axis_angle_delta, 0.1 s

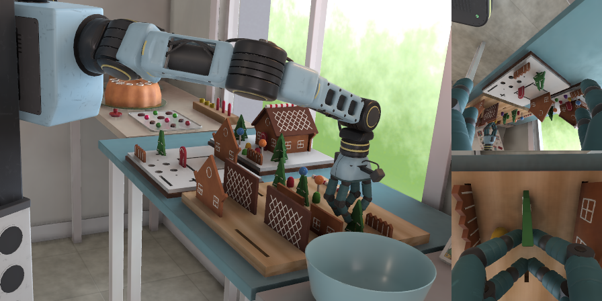R 360 -612 881, 0 0 -100, -86 51 0, 2, tips 19 -9 131, 19 9 131, -19 7 130, -19 -4 130. L 414 219 1057, 15 -51 -85, 97 25 3, 112, tips 19 66 131, 19 -66 131, -19 -66 131, -19 66 131. Base. Camera -769 -978 1352, 82 49 -29, 53 -85 6

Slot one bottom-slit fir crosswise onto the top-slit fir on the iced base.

right position: 0.0 0.2 2.4; gripper: 0.0; thumb: 0.0 1.0 -0.5; index: 0.0 -1.7 -0.8; middle: 0.0 -1.4 -0.8; ring: 0.0 1.5 -0.7
left position: 0.0 0.0 0.0
base: 0.0 0.0 0.0
